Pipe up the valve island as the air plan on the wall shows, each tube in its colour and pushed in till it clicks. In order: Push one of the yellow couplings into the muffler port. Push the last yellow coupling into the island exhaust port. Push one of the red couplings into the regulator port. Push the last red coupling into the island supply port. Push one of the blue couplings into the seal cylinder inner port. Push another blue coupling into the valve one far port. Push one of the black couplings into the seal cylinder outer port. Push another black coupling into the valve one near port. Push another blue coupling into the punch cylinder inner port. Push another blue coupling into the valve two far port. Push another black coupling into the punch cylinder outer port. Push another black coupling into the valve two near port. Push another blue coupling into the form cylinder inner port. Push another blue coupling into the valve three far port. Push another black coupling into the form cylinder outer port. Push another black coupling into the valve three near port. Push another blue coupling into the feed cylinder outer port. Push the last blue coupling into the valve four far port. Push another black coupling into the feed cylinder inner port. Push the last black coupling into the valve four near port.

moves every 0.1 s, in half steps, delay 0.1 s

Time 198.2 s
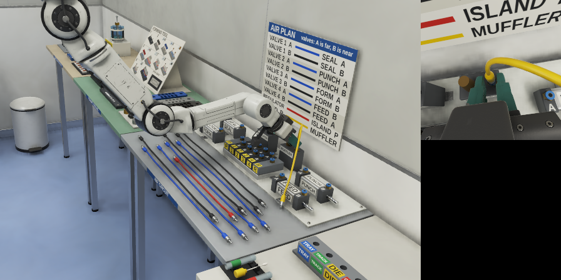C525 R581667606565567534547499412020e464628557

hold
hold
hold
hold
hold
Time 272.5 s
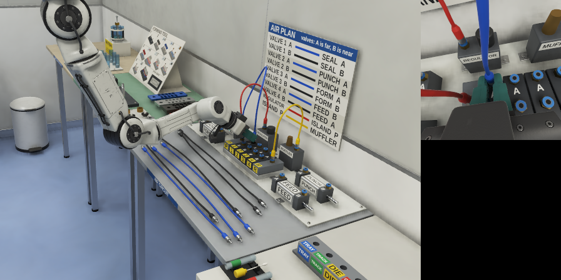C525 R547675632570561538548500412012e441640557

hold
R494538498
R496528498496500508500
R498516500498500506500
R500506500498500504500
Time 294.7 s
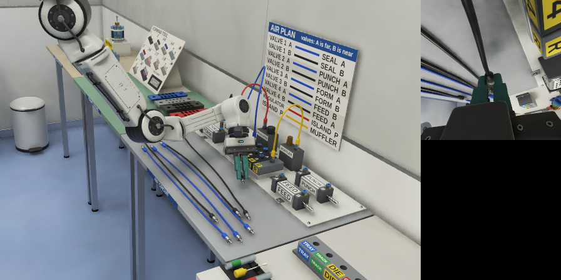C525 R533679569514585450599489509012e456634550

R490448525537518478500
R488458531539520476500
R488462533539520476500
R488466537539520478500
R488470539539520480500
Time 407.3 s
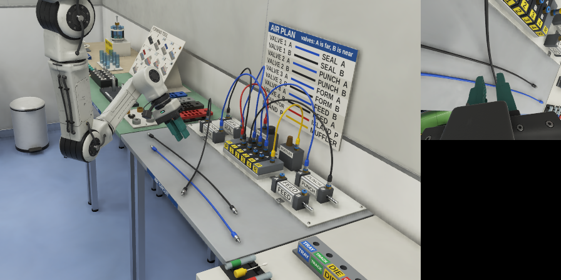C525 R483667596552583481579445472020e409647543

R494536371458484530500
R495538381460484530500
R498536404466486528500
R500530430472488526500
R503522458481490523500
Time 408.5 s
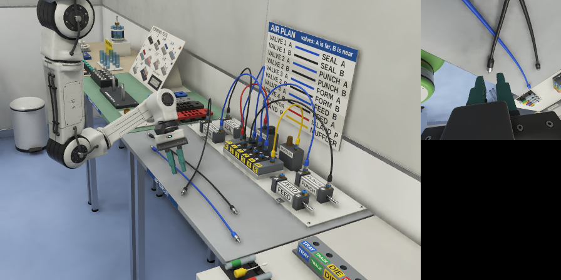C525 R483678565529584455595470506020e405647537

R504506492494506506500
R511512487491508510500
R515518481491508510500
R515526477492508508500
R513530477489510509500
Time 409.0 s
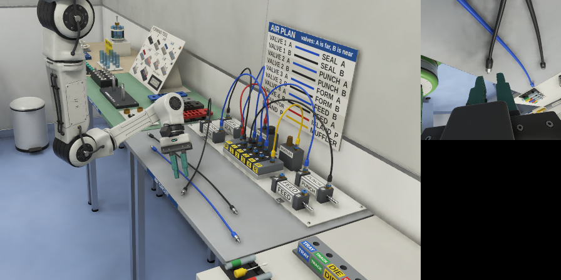C525 R485682562521583449597476502020e409647540

R509532481489510509500
R507530486491508510500
R505524490494506508500
R502518496496506506500
R500512500498504504500
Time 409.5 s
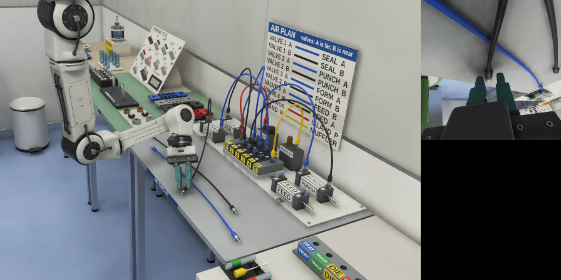C525 R487690558510580440599484495020e414647544

hold
hold
R500500500500500500480
hold
hold
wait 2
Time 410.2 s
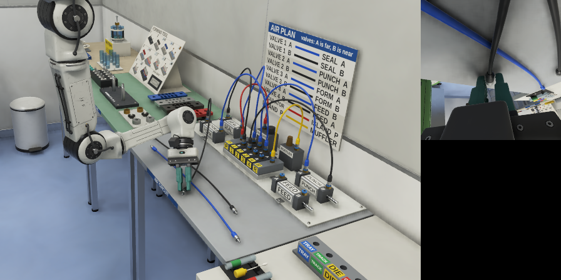C525 R487690558509580440599485495013e415647544

hold
hold
hold
hold
hold
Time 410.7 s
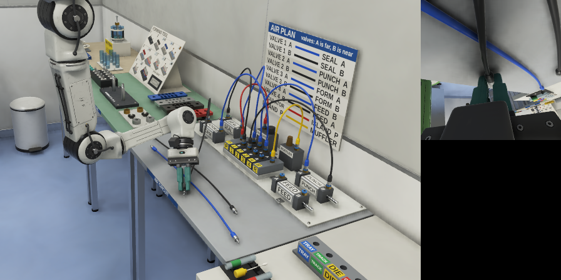C525 R487690558509580440599485495012e415647544

R502478502508498492500
R504454504517498485500
R508440506523504479500
R513440513528510476500
R517444517534514474500
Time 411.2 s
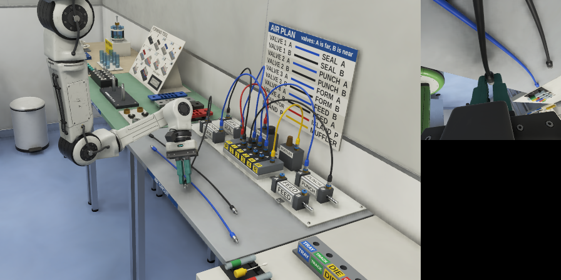C525 R488681559518585451596475491012e411647541

R521450519540514472500
R525458524542512470500
R528462528542510470500
R532466532544510471500
R534470534546512471500
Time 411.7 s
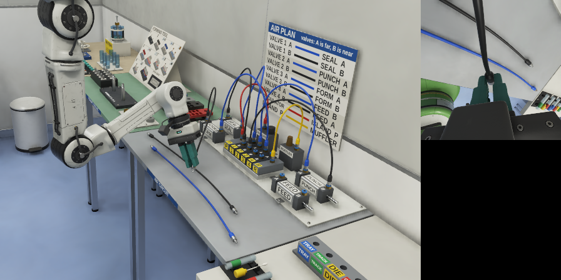C525 R495669566537591481585458468012e406647537

R538472536546512473500
R540474540546512475500
R543478545546512475500
R547482549547514477500
R555488553549516481500
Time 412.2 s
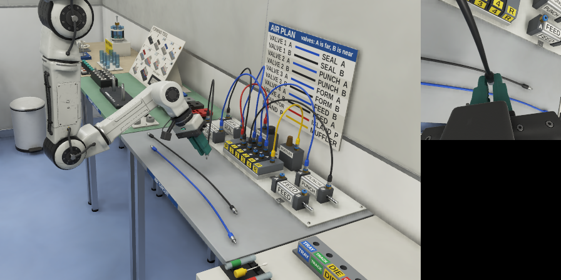C525 R504663575556582509571458443012e403647535

R561494560549516485500
R572500570549518489500
R584504577549518493500
R593510580542518499500
R599514578534516502500
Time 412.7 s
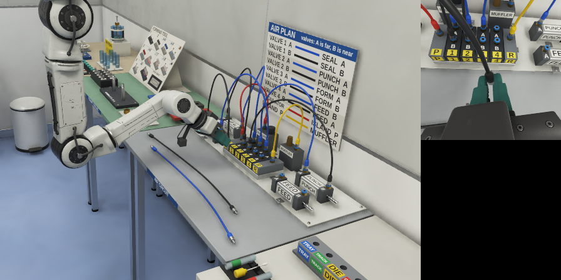C525 R524662594569564534554485417012e413647542

R594518568524510503500
R579520551514506503500
R558524534508504500500
R539524524
R519518513
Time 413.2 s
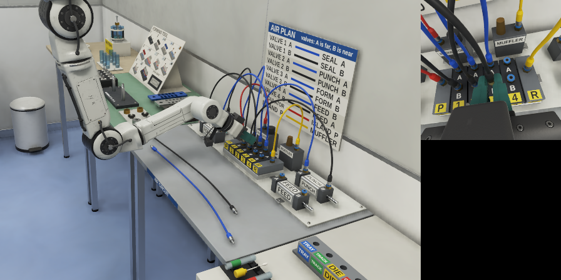C525 R545667608571559539547500412012e429644551

hold
hold
hold
hold
hold
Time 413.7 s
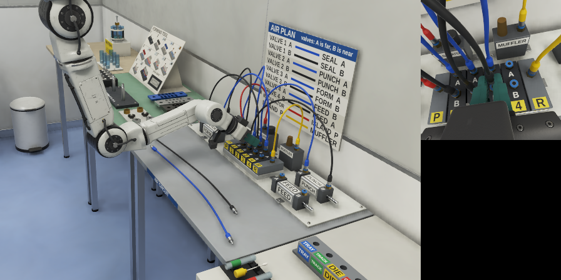C525 R547669610571559538548500412012e429644552

hold
hold
hold
hold
hold
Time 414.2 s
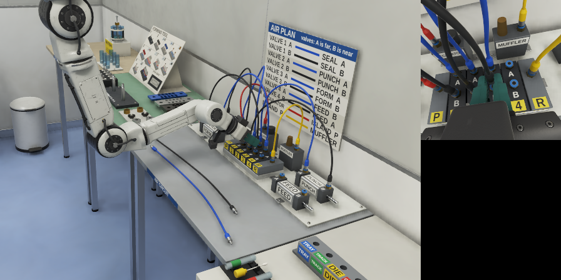C525 R547669610571559538548500412012e429644552

hold
hold
hold
R500504498498500504500
R498508496496500506500
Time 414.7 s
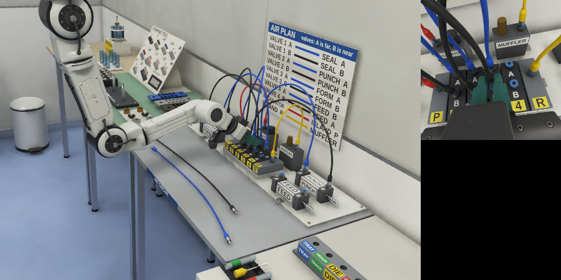C525 R546669610571559538548500412012e430644552

R498508498496500504500
R498510498
R500508500
R500508500
R498508500
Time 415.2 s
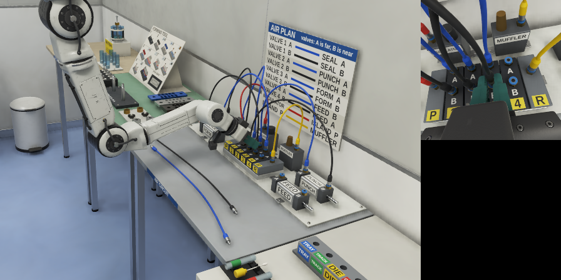C525 R546671609569562537548499412012e430644552

R498508498
hold
hold
hold
hold
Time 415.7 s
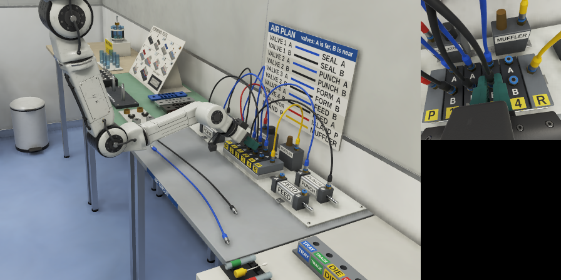C525 R546672609570561537548499412012e430644552

hold
R498512498
R496518498
R496524498498500504500
R496526498
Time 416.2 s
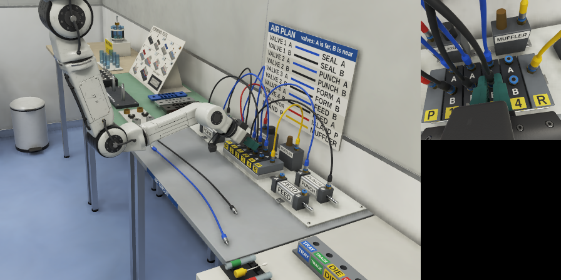C525 R546673609570560537548499412012e429644551

R494530496496502508500
R494534496
R494538496495500510500
R494540496
R494542496
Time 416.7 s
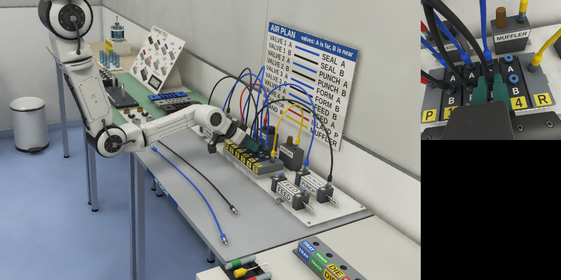C525 R546674609571560537548499412012e429644551

R492540496
hold
R494538496
R496526496496500508500
R498514498496500506500
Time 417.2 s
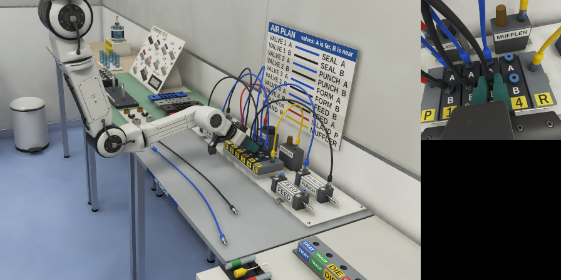C525 R546674609571560538548499412012e429644551

R498506498498500504500
R500500500
R500496500
hold
hold
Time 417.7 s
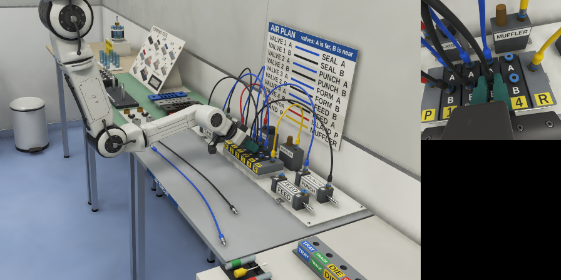C525 R546674609570561537548499412012e429644552

R500496500500500498500
hold
hold
R500496500500500498510
R500498500500500498508
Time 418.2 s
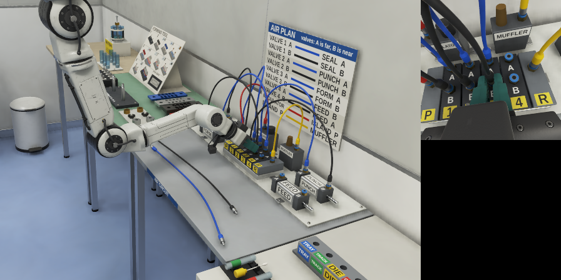C525 R546674609570561537548499412012e429644552

hold
hold
hold
hold
R500502498
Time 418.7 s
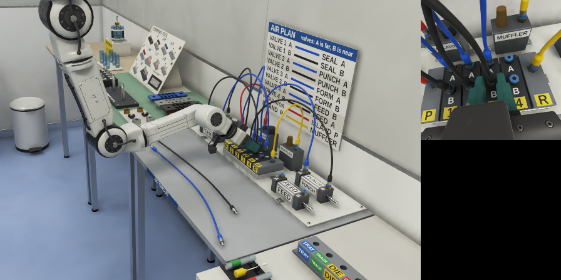C525 R546674609570561537548498412020e429644552

hold
hold
hold
hold
hold
hold
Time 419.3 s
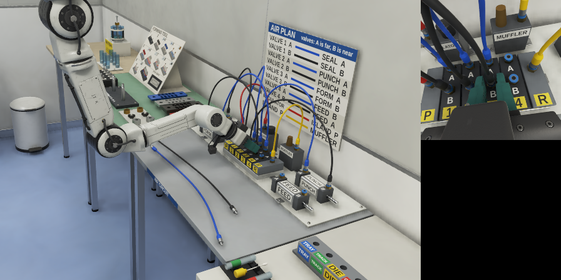C525 R546674609570561537548498412020e429644552

hold
hold
hold
hold
hold
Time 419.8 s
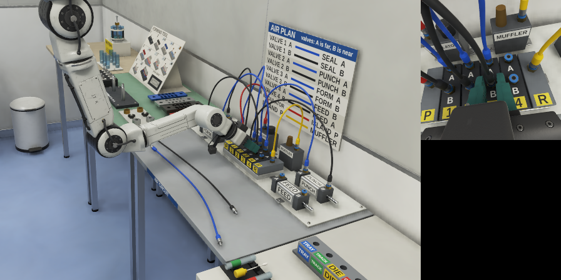C525 R546674609570561537548498412020e429644552

hold
hold
hold
hold
hold
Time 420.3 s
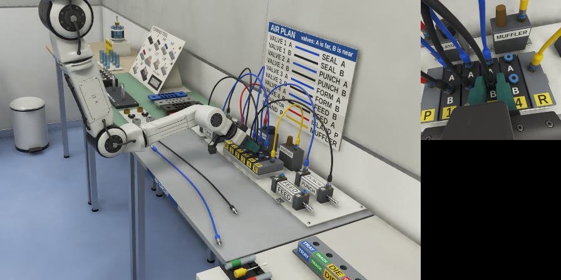C525 R546674609570561537548498412020e429644552

hold
hold
hold
hold
hold
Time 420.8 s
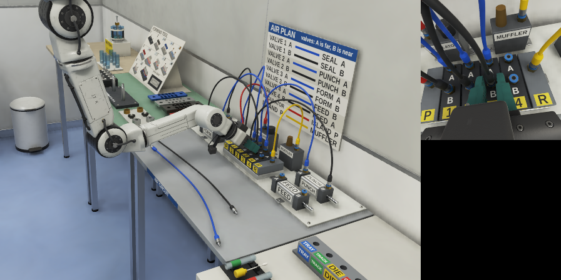C525 R546674609570561537548498412020e429644552

hold
hold
hold
hold
hold
